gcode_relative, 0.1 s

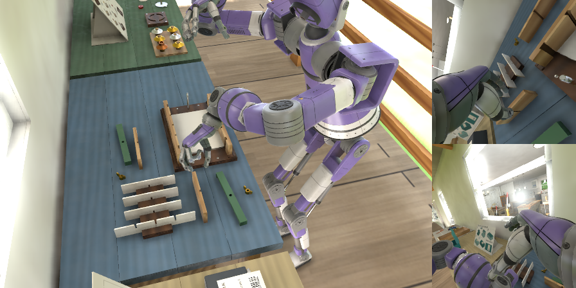R 413 -32 457, 1 81 -59, 92 22 31, 96, tips 15 -12 123, 21 106 124, 4 106 125, -13 107 122. L 510 99 87, 6 47 -88, -99 13 0, 36, tips 15 -21 124, 24 -72 126, 6 -73 126, -10 -40 66. Base. Camera 750 873 946, -26 -68 -69, -93 37 0

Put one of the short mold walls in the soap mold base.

T2 G91 G1 X3.2 Y6.3 Z-7.3 A1.2 B-0.1 C-0.3 S36.0
